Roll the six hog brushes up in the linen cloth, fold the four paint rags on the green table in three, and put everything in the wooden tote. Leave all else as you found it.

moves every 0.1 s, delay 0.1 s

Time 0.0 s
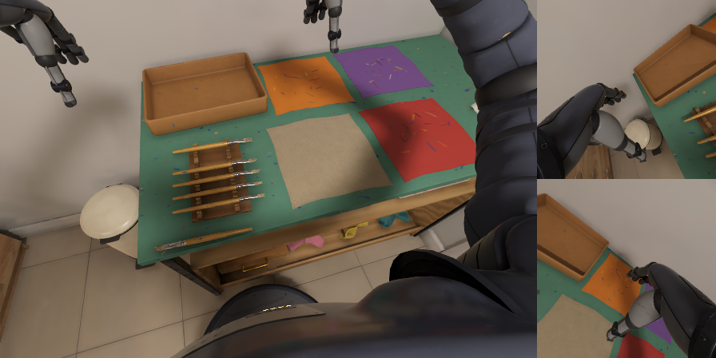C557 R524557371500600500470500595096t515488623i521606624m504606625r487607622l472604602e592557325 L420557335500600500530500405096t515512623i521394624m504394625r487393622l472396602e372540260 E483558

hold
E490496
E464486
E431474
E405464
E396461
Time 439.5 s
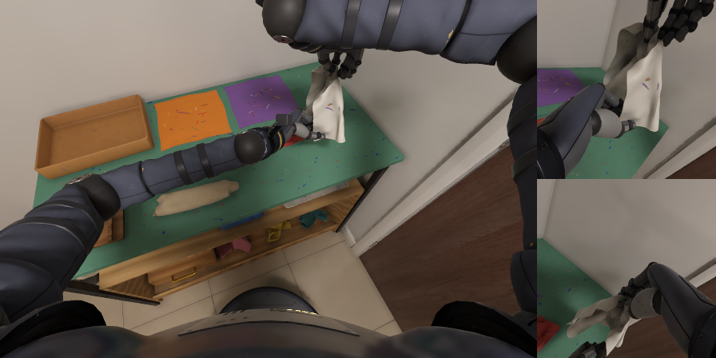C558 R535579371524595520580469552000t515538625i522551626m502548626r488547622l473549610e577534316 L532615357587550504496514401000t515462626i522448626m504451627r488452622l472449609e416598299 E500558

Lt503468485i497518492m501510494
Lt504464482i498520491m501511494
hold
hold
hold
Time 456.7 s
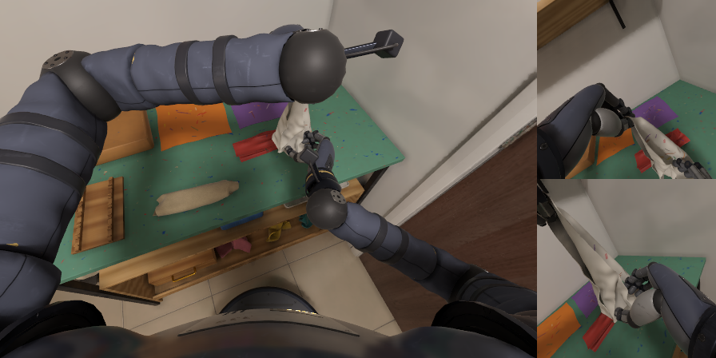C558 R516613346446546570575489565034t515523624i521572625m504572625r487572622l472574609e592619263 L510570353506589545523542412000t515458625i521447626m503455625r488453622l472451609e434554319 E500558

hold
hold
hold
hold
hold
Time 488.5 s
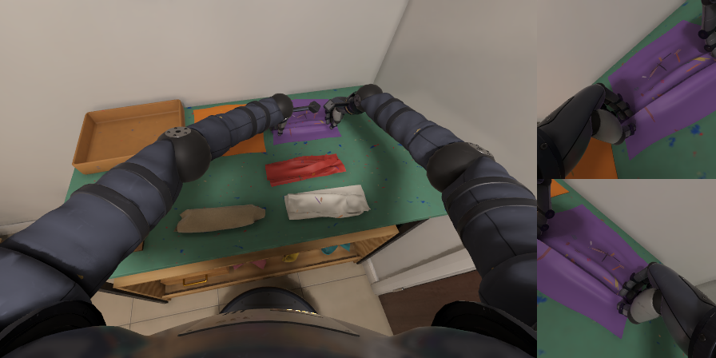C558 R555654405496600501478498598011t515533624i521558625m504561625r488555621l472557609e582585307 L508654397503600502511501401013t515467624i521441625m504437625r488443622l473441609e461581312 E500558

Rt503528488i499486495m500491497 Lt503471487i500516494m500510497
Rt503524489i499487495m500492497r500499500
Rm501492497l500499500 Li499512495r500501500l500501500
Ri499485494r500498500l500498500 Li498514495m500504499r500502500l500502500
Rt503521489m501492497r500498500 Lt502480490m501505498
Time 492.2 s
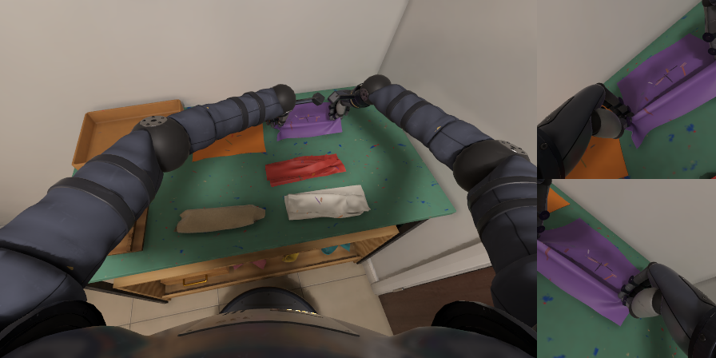C558 R555645402496600501478498598000t514549620i522552625m502554626r488547622l472549609e591581305 L508645394503600502512502401000t514452621i521444627m504446626r488453621l473451609e452577314 E500558

R501488490501500500500 L501489491501500500500e489492504
R502489489 L502490490
R502490489 L501491488
R502491488500500500500 L502491488
R502492487501500500500 L502491488501500500500
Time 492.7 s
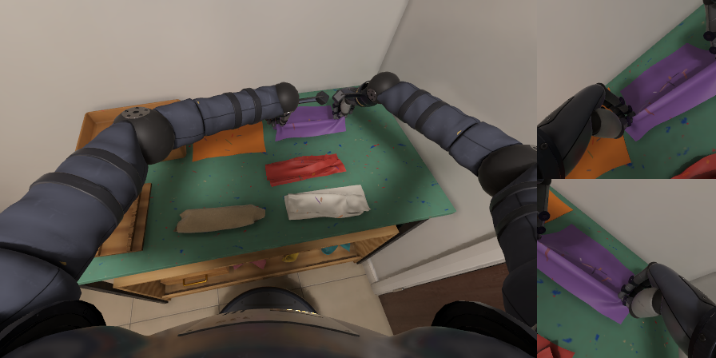C558 R556639397496600503478496597000t514549620i522552625m502554626r488547622l472549609e599579301 L509639389503600504512503401000t515452621i523445627m504446626r488453621l473451609e445574316 E500558

R502493487 L502492487
R502494487 L502493486
R502495486e512495491 L502495486
R503496485500500500500e513495491 L502496486500500501500
R502497485 L502497485
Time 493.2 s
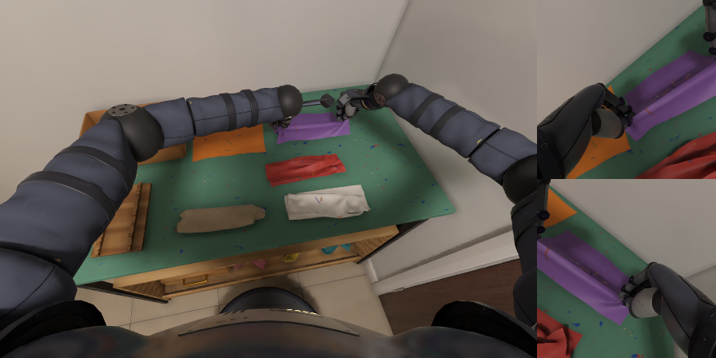C558 R557635390496600504478495597000t514549620i522552625m502554626r488547622l472549609e606578296 L510635382503600505512505401000t515452621i523445627m504446626r488453621l473451609e441573316 E500558

R502498485501500500500 L503498485501500500500
R503498486 L502498486
R503498486 L502498485
R502498486 L502498486e496497500
R502499486 L502499487
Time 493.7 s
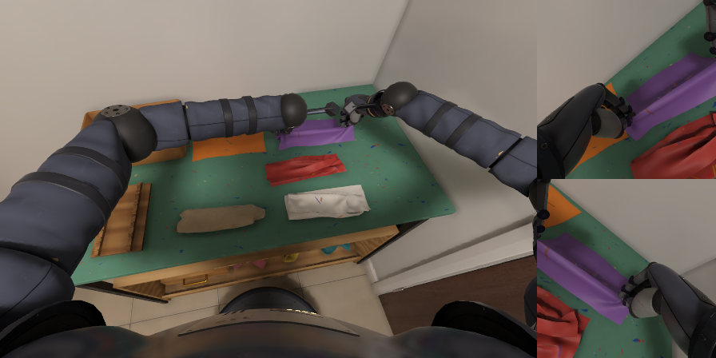C558 R559633382496600506478494597000t514549620i522552625m502554626r488547622l472549609e613577290 L512633373503600506512506401000t515452621i523445627m504446626r488453621l473451609e438574316 E500558

R502499488 L502499488
R502499490500500501500 L501500489
R501499492 L501500491501500500500
R501500493 L501500493
R501500496
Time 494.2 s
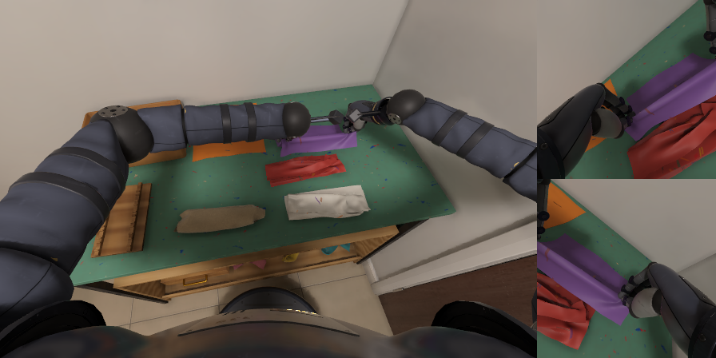C558 R560633375495600506478493597000t514549620i522552625m502554626r488547622l472549609e617576285 L513633367503600507512507401000t515452621i523445627m504446626r488453621l473451609e437574316 E500558

L500500499
R500500500
hold
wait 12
R499500502 L499499503
R499500505 L499499506499500500500
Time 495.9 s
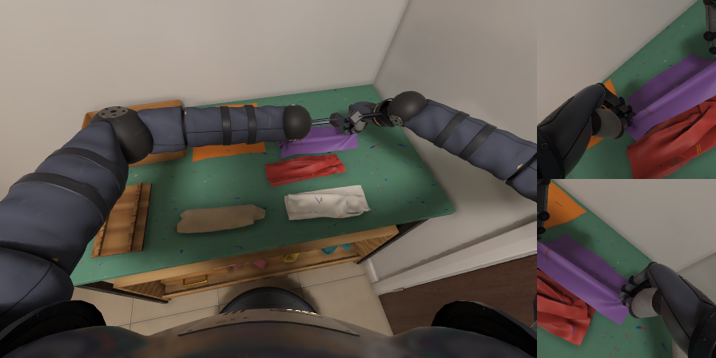C558 R560633374495600506478493597000t514549620i522552625m502554626r488547622l472549609e617576285 L513633366503600507512507401000t515452621i523445627m504446626r488453621l473451609e437574316 E500558

R499499509 L498499509
R498499510499500499500 L498500512
R498499510 L498500513499500500500
R498500511499500500500 L497499512
R499500512499500500500 L497499512499500500500
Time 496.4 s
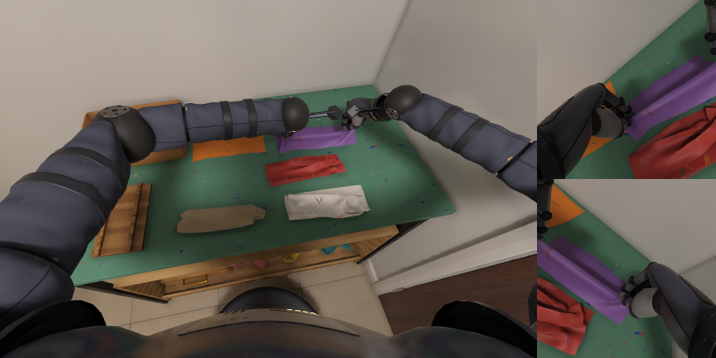C558 R559633379496600504478495597000t514549620i522552625m502554626r488547622l472549609e614577288 L512633372502600505512505401000t515452621i523445627m504446626r488453621l473451609e438574316 E500558

R498499512 L498500513
R498500511499500499500 L498500513499500500500
R498500511 L498500512e503496501
R498502512499500500500 L497502511499500499500e504496502
R498504512499500500500 L497504511
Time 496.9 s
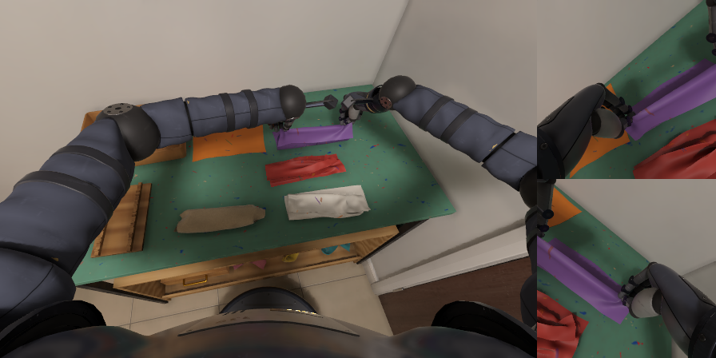C558 R558633384496600502478497597000t514549620i522552625m502554626r488547622l472549609e609577293 L511633378503600503512503401000t515452621i523445627m504446626r488453621l473451609e440573317 E500558

R498506511 L497506511499500500500
R498507510499500500500 L498507511
R499507510 L499507510499500500500
R499507510499500499500 L498508509499500500500
R498507510 L498508509499500500500
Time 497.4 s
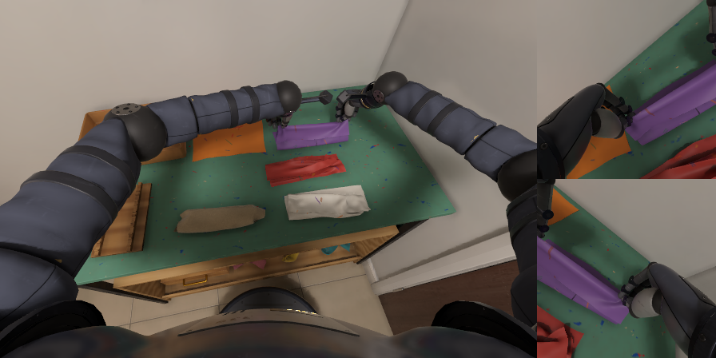C558 R557636391496600500478499598000t514549620i522552625m502554626r488547622l472549609e603578298 L510636385503600501512501401000t515452621i523445627m504446626r488453621l473451609e443573316 E500558

R498508509499500500500 L498507510499500500500
R498508509499500500500 L498507510499500500500
R499508510 L498508509499500499500
R499508510499500500500 L499509509499500499500
R499508509 L498509509499500500500
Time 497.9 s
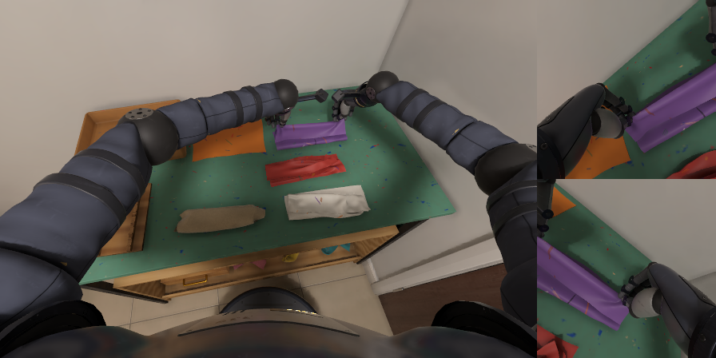C558 R556641396497600498478501597000t514549620i522552625m502554626r488547622l472549609e597580302 L509640389503600499512498401000t515452621i523445627m504446626r488453621l473451609e448575316 E500558

R499509509499500499500 L498509508
R499510508 L499509508499500500500
R498509508499501499500 L499510508
R499510507 L498510508499500500500
R499509507499500500500 L498509507
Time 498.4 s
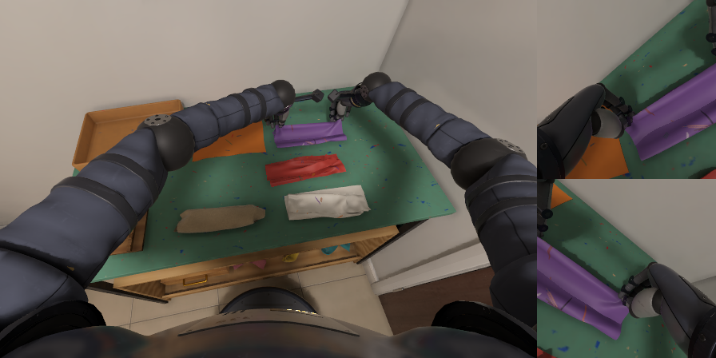C558 R555646401497600495478504598000t514549620i522552625m502554626r488547622l472549609e588581306 L508646395504600496512496401000t515452621i523445627m504446626r488453621l473451609e455577314 E500558

R499509506 L499508507499500500500
R499507506499500499500 L499508506
R500507505499500499500 L499507504499500500500
R499506504499500500500 L499505504
R499505502 L499504502
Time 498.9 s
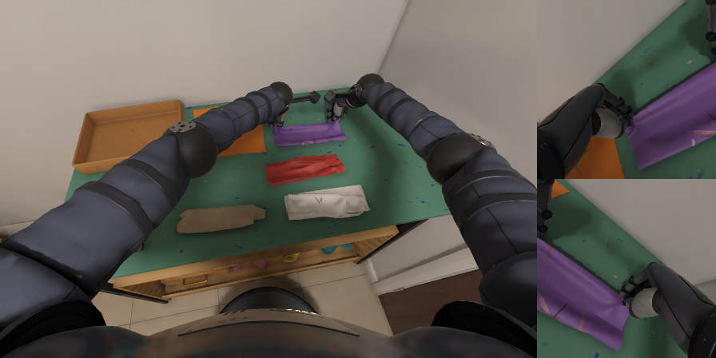C558 R555651405498600493478506597000t514549620i522552625m502554626r488547622l472549609e580582309 L507651398504600494511493401000t515452621i523445627m504446626r488453621l473451609e466578311 E500558

R500502501 L500502500500500500500
L499501500
hold
hold
hold
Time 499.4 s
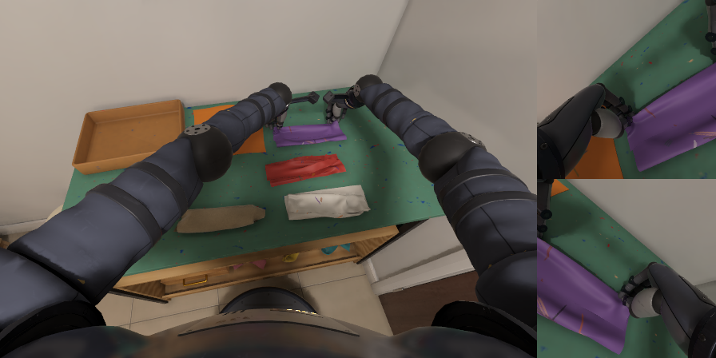C558 R555652405498600493478507597000t514549620i522552625m502554626r488547622l472549609e577582310 L507652398504600493511493401000t515452621i523445627m504446626r488453621l473451609e471577309 E500558

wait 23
R500498501 L500498501
R500496502 L500496502
R500495502501500500500 L500495502502500500500
R500494501503500500500 L499494502503500501500
R500495500505500500500 L498495500505500501500
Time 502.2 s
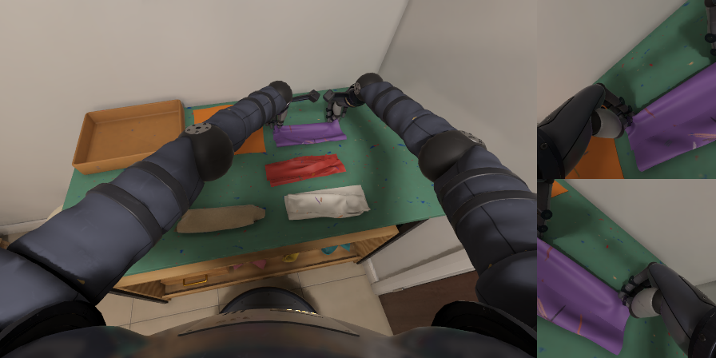C558 R554651406498600493478506597000t514549620i522552625m502554626r488547622l472549609e577581310 L507651399504600495511494401000t515452621i523445627m504446626r488453621l473451609e469577310 E500558

R501498497507500501500e522502491 L500497497507500501500
R502500494508500502500 L501500493507500501500
R502501492508500502500 L501501491507500501500e479501505
R502502491507500501500 L501502491507500501500e484502503
R501503491507500501500 L501503492507500501500e487505500
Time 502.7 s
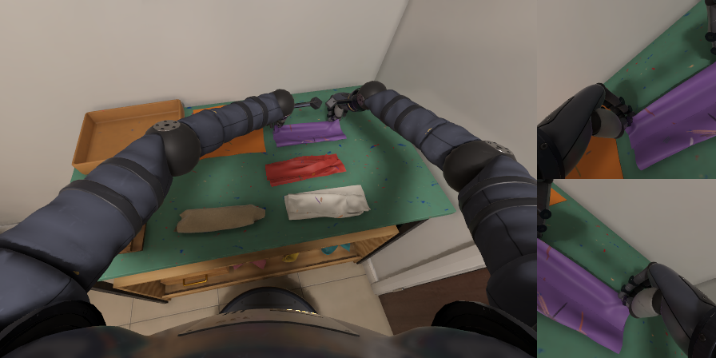C558 R555650405496600506478493597000t514549620i522552625m502554626r488547622l472549609e588583305 L507650397502600507512506401000t515452621i523445627m504446626r488453621l473451609e456579313 E500558

R501502493506500501500 L501503492506500501500e490508499
R501503493505500501500 L500503493505500501500e492508498
R501502494504500501500 L501503494504500501500e495508497
R501503495503500501500 L500502495503500500500e496509498
R501502496503500501500 L500503496502500500500e496507497
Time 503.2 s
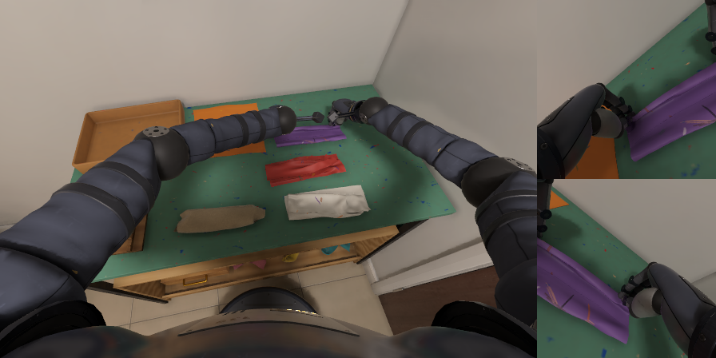C558 R555651401494598516479483596000t514549620i522552625m502554626r488547622l472549609e596586299 L508651394500599517511517402000t515452621i523445627m504446626r488453621l473451609e451582313 E500558

R500502497 L500502498502500500500e498506497
R501501498501500500500 L500501499
hold
hold
hold
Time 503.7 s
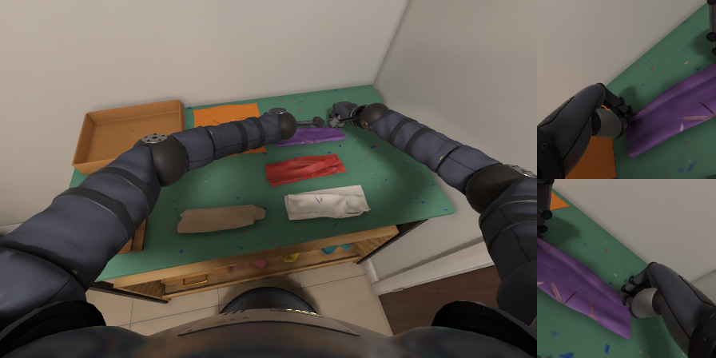C558 R556652400493598520479479595000t514549620i522552625m502554626r488547622l472549609e597588297 L508652393500598520511520403000t515452621i523445627m504446626r488453621l473451609e450585312 E500558

R500501503497500499500 L499500502498500500500
R499501505494500499500 L499500504495500500500
R499500506492500498500 L499500506492500499500
R500500507491500498500 L499500507491500498500
R499500508491500498500 L498500507491500498500
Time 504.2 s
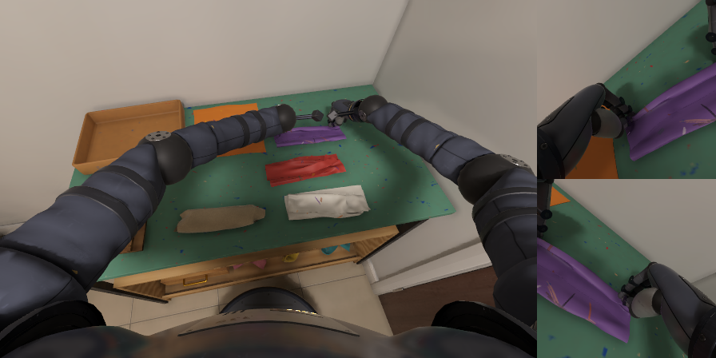C558 R555652402495599511478488597000t514549620i522552625m502554626r488547622l472549609e594585301 L508652395502599511512511401000t515452621i524445627m504446626r488453621l473451609e452584312 E500558

R499500507491500498500 L498500507491500499500
R499501506492500499500 L498501507492500499500
R499501505494500499500 L499502506493500499500
R500502504495500499500 L499502504495500500500
R500501504496500499500 L499502502496500500500
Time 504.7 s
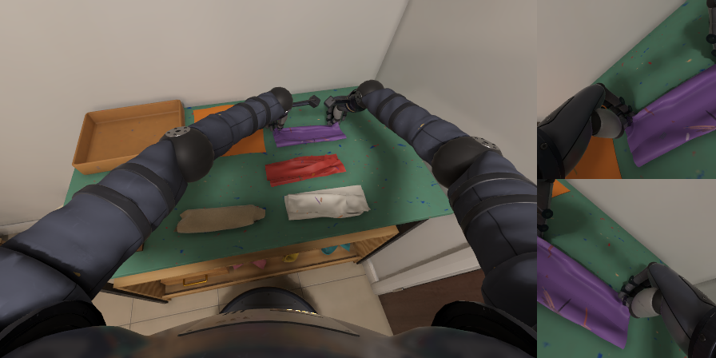C558 R555653404497600496478504598000t514549620i522552625m502554626r488547622l472549609e583583308 L508652397504600496512495401000t515452621i524445627m504446626r488453621l473451609e463581311 E500558

R499500502497500499500
hold
R500500500
hold
hold
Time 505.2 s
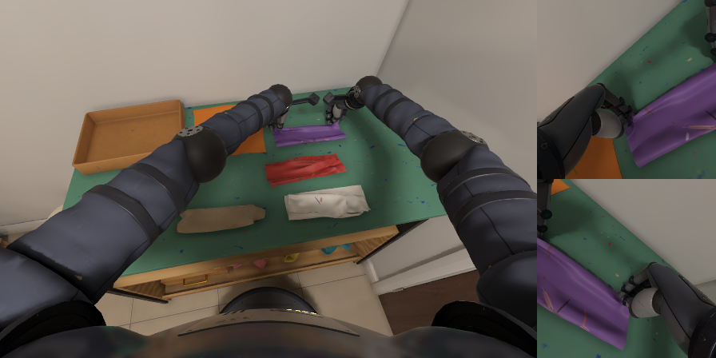C558 R555653405498600492478507597000t514549620i522552625m502554626r488547622l472549609e578581310 L508653398505600493512493401000t515451621i524445627m504446626r488453621l473451609e469579310 E500558

R500500501t504517492i498486494m502491496r500501500l500501500 L499500501t503482491i496519492m501509496r500498500l499498500
R500499502t502503498i499496497m502499497r499508501l499506500 L499500502t501496497i497507496m500501497r499492501l499493501
R499498502t501486503i500508500m501507499r500512501l499514501 L499500502t500513502i498495498m500493499r499483502l499487500
R499498502t500480504i498508500m501510500r500515500l500516500 L499499501t500519503i498488500m500490499r500487500l500484500
R500498503t500477505i498511500m501510500l501511500 Lt500522504i498491499m501491500r501493499l500491499
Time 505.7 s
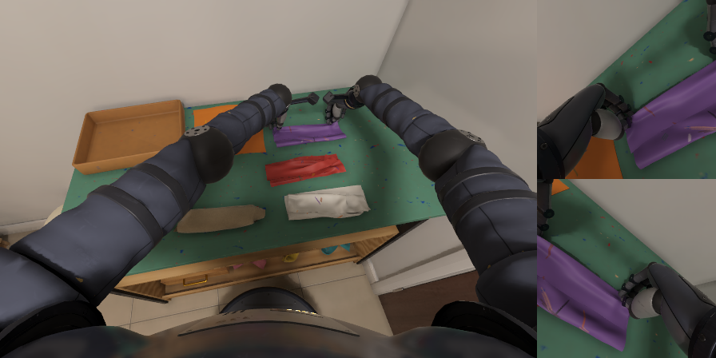C558 R555653405498600492478507597000t515545621i522556625m503558625r487556622l471558610e577581311 L507653398504600493512493401000t515456621i522442625m504442625r487442623l472443610e472578309 E500558

R499498503t500487502m501506500r500507499l501506499 Lt500513503i499494500m500495501r501496499l501493500
Rt500496500i500504500m500501499r500503500 Lt500504501i500500499
Rt500501500m500499500 Lt500499500r500497500
R500500500 Lm500501500
hold
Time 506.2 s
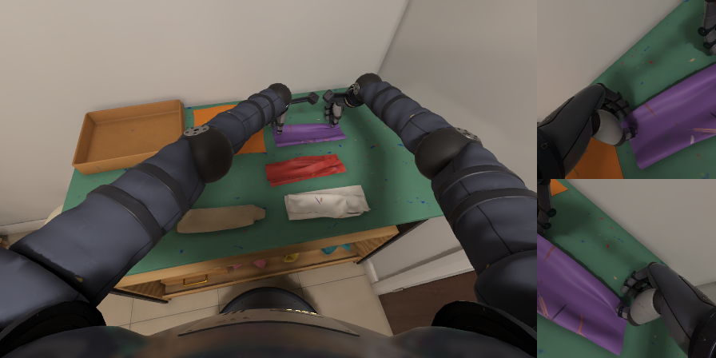C558 R555652406498600492478507597022t515528624i521565625m504565625r488565622l472567609e575581311 L507653398504600493512493401022t515472625i521435625m504435626r488436622l473433610e472578309 E500558

hold
hold
R500494500502500500500 L501493502501500500500
R500488500503500501500 L500488501503500500500
R501484499504500501500 L499485498504500501500
R500482498505500501500 L499484496504500501500e469497509
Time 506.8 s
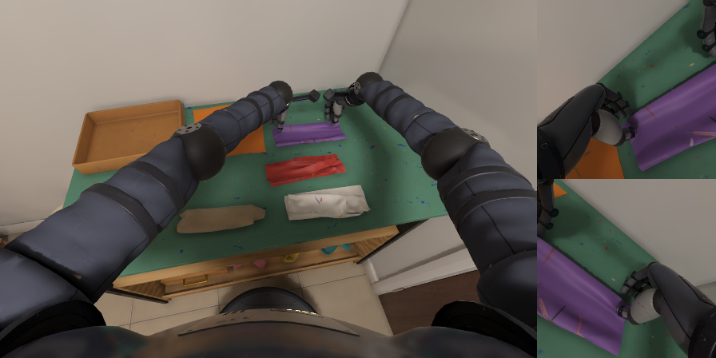C558 R554650407497600495478505597020t515529625i521565625m504564625r488565622l472567609e578580310 L507650399504600496512495401020t515471624i521435625m504436625r488435622l473433610e465578311 E500558

R500482495505500501500e525493493 L500482495504500500500e473493508
R502484493504500501500 L501483492504500500500
R502486491503500501500 L502485491504500501500
R501489491503500501500 L501489491503500501500
R501491492503500500500 L501491493502500500500
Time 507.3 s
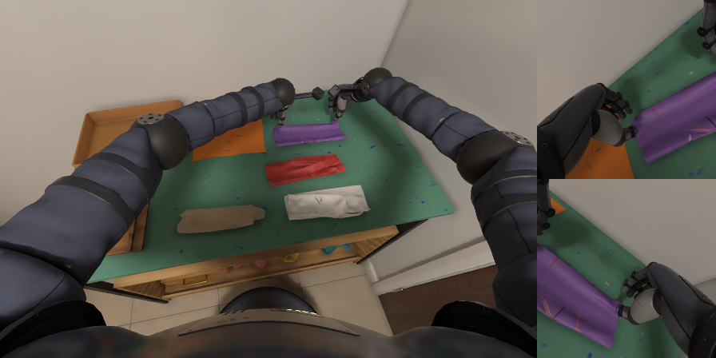C558 R555641405496600502478497598020t515529625i521565625m504564625r488565622l472567609e591578306 L507642396503600503512503401020t515471624i521435625m504436625r488435622l473433610e451576315 E500558

R501493493502500500500 L501493494502500500500
hold
R500499498 L500499499
hold
hold
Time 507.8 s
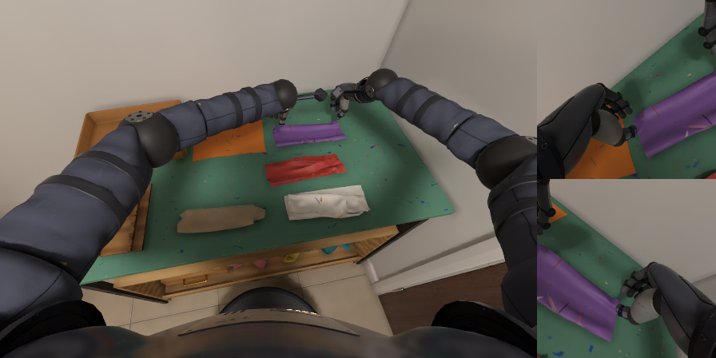C558 R555638401496600506478493597020t515529625i521565625m504564625r488565622l472567609e597577303 L508638394502600507512507401020t515471624i521435625m504436625r488435622l473433610e447576315 E500558

R491500499500499500500t500496500i500504500m500504500r500504500l500504500 L490500498t500504500i500496500m500495500r500495500l500495500
R480500498t500488500i500512500m500513500r500510500l501512500 L480500497500501500500t500513500i500487500m500487500r500487500l500488500
R471500498500499500500t500482500i500518500m500514500r500517500l500515500 L470500497500502500500t500518500i500482500m500483500r500487500l500485500
R467500497500498500500m500514500r500514500l501511500 L465500496m500486500r500488500e463498499
R464500496e486500508 L463500495499502500500r500492500l500493499e462497497
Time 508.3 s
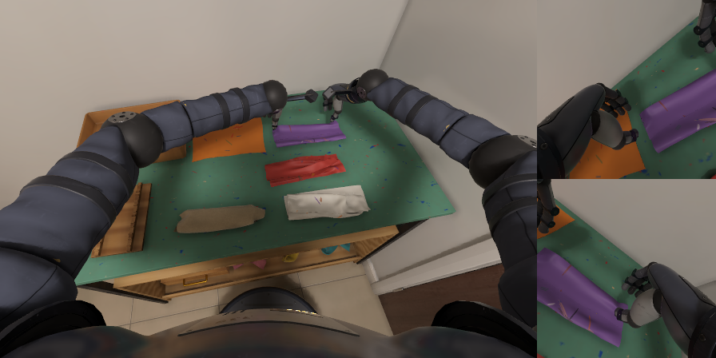C558 R548638401495600506477493597041t515519625i521575625m504575625r487574622l473577609e594578305 L500638393502600507510507401042t515481624i521424625m504425626r488425622l473422610e438576315 E500558

R464500497500499500500l500503500 L463500495l500496499e463498495
R464500497500498500500r500501500l500503500 L463501496500502500500e465498493
R463500497 L463501496500502500500e465497491
R462500497500498500500 L462501496499502500500
R462501497 L462501497
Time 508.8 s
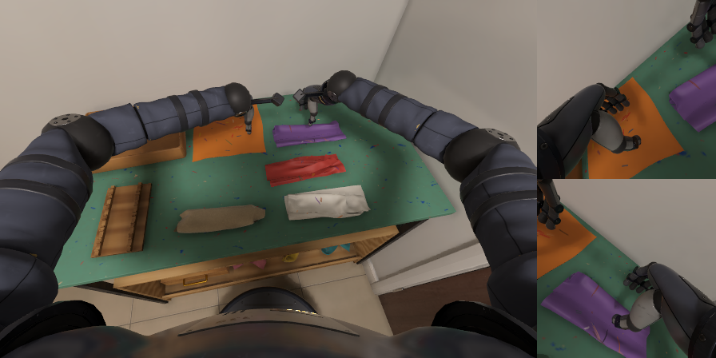C558 R530638399495600506474493596057t515511625i521583625m504582625r487583622l473584609e585578309 L482638390502600507507507401057t515489624i521417625m504417626r488417622l473415609e418575312 E500558

R462501498500499500500 L463502497500501500500
R462502498500499500500 L465502497500502500500
R463503498500498499500 L465503498e476495489
R463503499 L466504499500501500500
R462504500500499500500 L468504500499501500500
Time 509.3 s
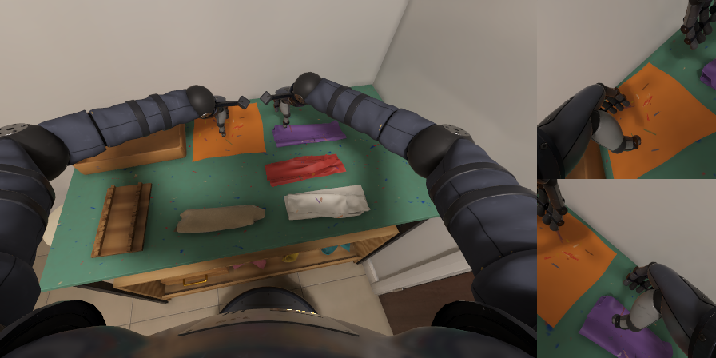C558 R507639397496600505471494596057t515511625i521583625m504582625r487583622l473585609e570580313 L459639388502600507504506400057t515490624i521417625m504417626r488417622l473415609e403574306 E500558

R463506500e466499504 L470506501499501500500
R467511501499500500500 L475511503499501500500
R472516502498500500500 L480517504498500500500
R481521502498500500500 L487521503498500500500
R489523502498500500500 L494523503498500500500
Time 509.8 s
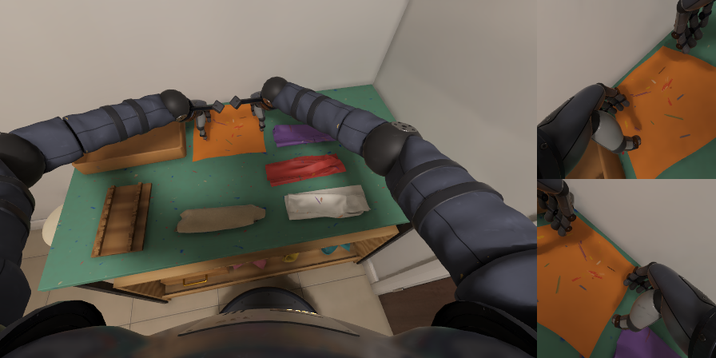C558 R488644398496600503470496595057t515511625i521583625m504582625r487583622l473585609e550581314 L444645389503600504503504400057t515490624i521417625m504417626r488417622l473415609e396574301 E500558

R496522501 L498521502
R499518501 L500517501
R500513501 L500513500
R500509500 L500509500e503501501
R501507500500500499500
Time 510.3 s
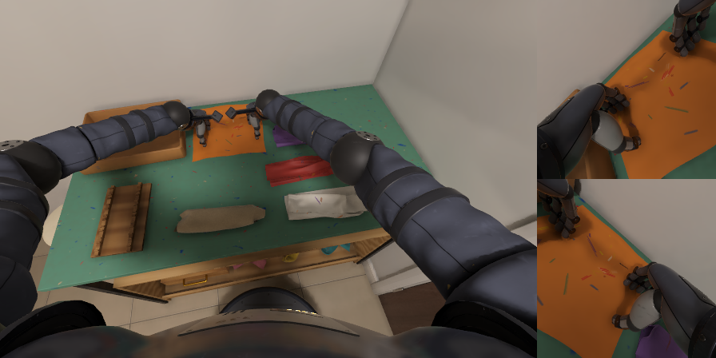C558 R485654398496600501470498595057t515511625i521583625m504582625r487583622l473585609e537583311 L442654390503600502503502400058t515490624i521417625m504417626r488417622l473415609e399579302 E500558

L500508500
hold
Rt501500500 Lt501499501
L499507500500500500500
R500504501 L499505500
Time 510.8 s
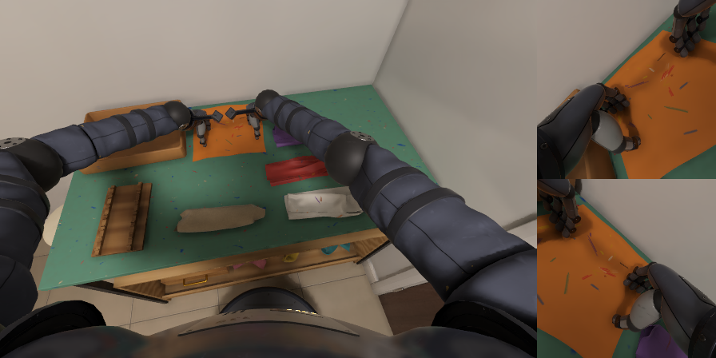C558 R485654399496600501470498595057t515511624i521583625m504582625r487583622l473585609e535583312 L443654391503600502503502400057t514490624i521417625m504417625r488417622l473415609e400578303 E500558

R500502501 L499503500
L500502500t501499500
Rt501500500
hold
hold
R501502499t501509500i500491500m500492500r500492500l500491500 L500502499t501492500i500509501m500509500r500508500l500510500
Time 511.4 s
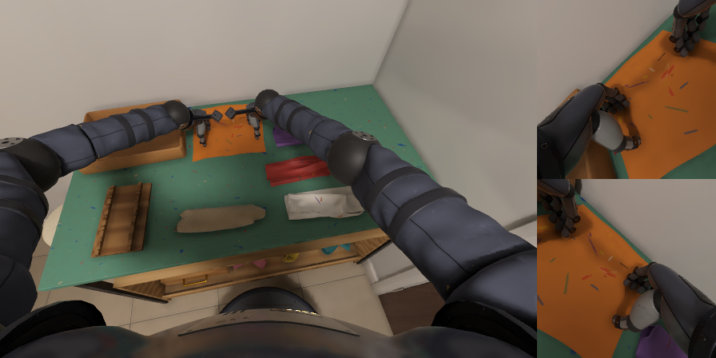C558 R485654399497600501470498595057t515510624i521583625m504582625r487583622l473585609e536583311 L442654391503600502503502400057t515489625i521417625m504417625r488417622l473415609e400578303 E500558

R501502497t500513500i500488500m500488500r500488500l500487500 L500502497501500500500t500488500i500513501m500512500r500512500l500513500
R501502497i500488500m500488500r500488500l500488500 L500502497i500512500m500512500r500512500l500513500
R501502498t500511500i500495500m500495500r500494500l500495500 L500502498t500489500m500506500r500505500l500506500
R502502499t501504500i500496500m500496500r500496500l500497500 L499503498t501495499i500505499m500502499r500508500l500506500
R502502499t501504500 L499503498t502482496i499512498m500505498r500508500l500506500
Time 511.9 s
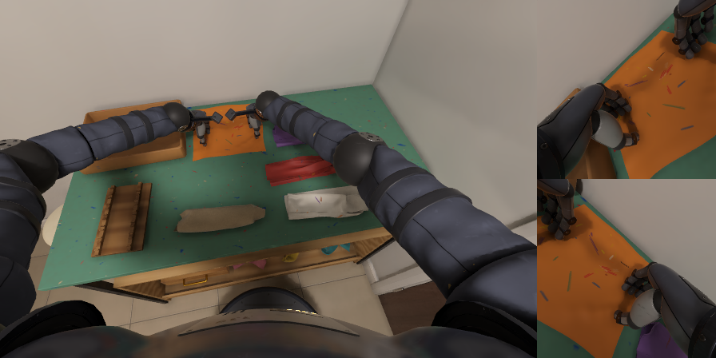C558 R485654398496600501470498595038t514518625i521571625m504571625r487571622l473573609e539584312 L443654390503600503503503400039t514483625i521429626m504429626r488429622l472428609e398578302 E500558

R501502498t500505500l500499500 L499503498t501491498i500504499m500503499r500506500
R501502498t501512498i500495499m500497499r500495500l500495500 L500502498t502480495i500507498m500506499r500503500
R502502498t500504500i500500501m499500500r500500499l499500500 L500501498t500501501i500498501m500498501r500498500l500498500
R502502498501500500500i500501500m500501500r500501500l500501500 L500501498t500493499i500504500m500501500r500502500l500502500
R501502498 Lt499509503i500493502m500497501r500495500l500495500
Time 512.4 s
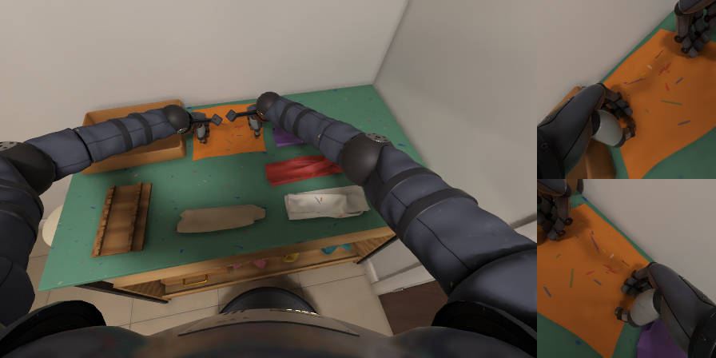C558 R486654396496600501470498595028t515524624i521566625m504567625r487567622l473569609e543584312 L443655388503600503503503400016t516467622i521438624m504435624r488436622l472434609e397578301 E500558

R501502499 Lt499508502i500494501
Lt499510502m500498501
Rt500499500 Lt499509502
Lt499509501
Rt500497500i500502500m500502500r500502500l500502500 Lt499509501i500499500m500499500r500499500l500499500
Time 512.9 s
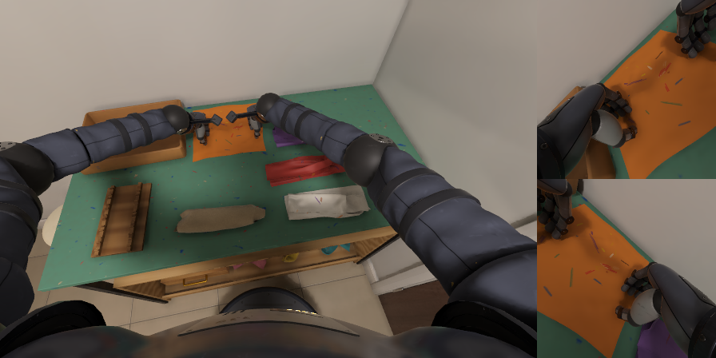C558 R486654396496600502470497595028t515526624i521569625m504569625r487569622l473571609e544585312 L443654388503600503503503400025t515472624i521432626m504432625r488431622l472429609e397578301 E500558

R501501501t500487500i500510500m500510500r500510500l500509500 L500501500t499518501i500491500m500491500r500491500l500491500
R500500502t500483499i500511500m500511500r500511500l500509500 L500500501t499522500i500488500m500488500r500489500l501491500
R500500502t500482499i500509500m500509500r500509500l500508500 L500500502t500522499r500490500l501492500
R499499502t500486499l500505500 L500500503t500516499l500495500
R499499503 L500499503t500509499
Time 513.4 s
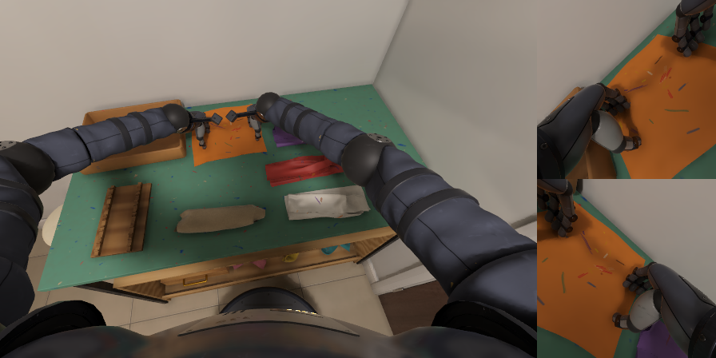C558 R486654396497600501470498595054t516511623i521579625m504580625r487580622l472581609e543585311 L443654388503600503503503400058t515493624i521421626m504420625r488420622l473420609e397578301 E500558

R499499503t500499500 L500499504t499500500
R499499503t500506501 L500499504t500491501l500499500
R500500503499500500500t500507501 L500500503499500500500t500489501
R500500502498500500500 L500500503
R499500501 L500501502498500500500t500495500
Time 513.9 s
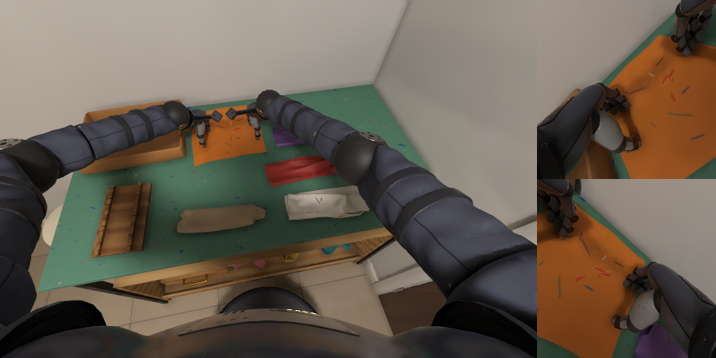C558 R485654398496600500470499595054t515511624i521580625m504580625r487580622l472583609e539583311 L442654390503600502503502400055t515490625i521420626m504420625r488419622l472417609e399578302 E500558

R499501501499500499500
R500502501t500501500 L500502500
R500502500500500500500
hold
hold
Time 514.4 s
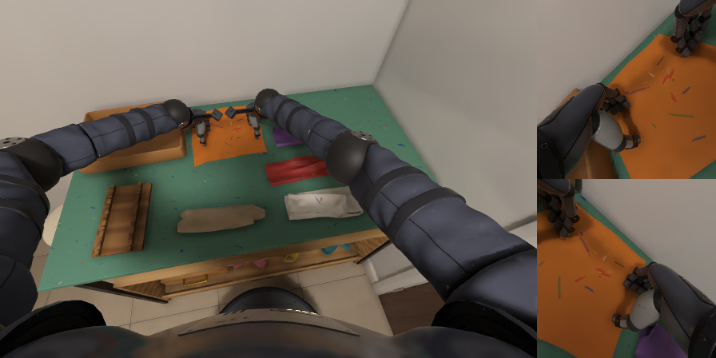C558 R485654398497600499470500595052t515513624i521580625m504580625r487580622l472583609e535582311 L442654391503600501503500400052t515487625i521420626m504420625r488419622l472417609e400578303 E500558

R501501499t500506500i500494500m500495500r500494500l500495500 L500502499t500494500i500506500m500506500r500506500l500506500
R501501498t500512500i500488500m500489500r500488500l500488500 L500502498t500488500i500512500m500512500r500512500l500512500
R501502497t500512500i500488500m500488500 L500502497i500512500r500512500l500512500
R501502497t500505500i500498500m500499500r500496499l500495500 L500502496t500490500i500506500m500507500r500506500l500505500
R501502497t501517496i499493498m500496499r500497500l500496500 L500502496t500495500i500503500m500505500r500503500l500503500
